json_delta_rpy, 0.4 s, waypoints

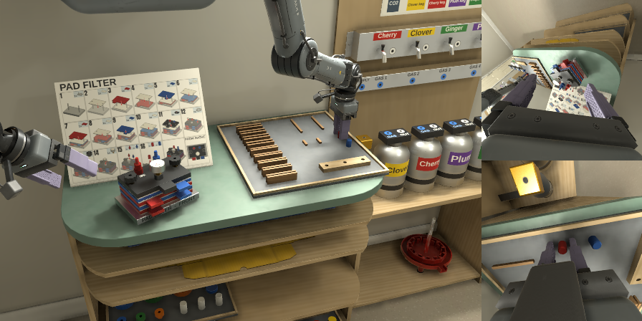R 361 -561 27, 0 0 -100, -99 -16 0, 30. L -139 175 244, 41 -54 -73, 35 84 -43, 94. Base. Camera -954 -77 735, 85 -9 -51, -12 -99 -1

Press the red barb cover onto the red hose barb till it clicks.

{"right": {"position": {"x": -0.9, "y": 0.8, "z": -0.3}, "grip": 0.29}, "base": {"forward": -0.1, "left": 0.1, "turn_left": 0.0}}
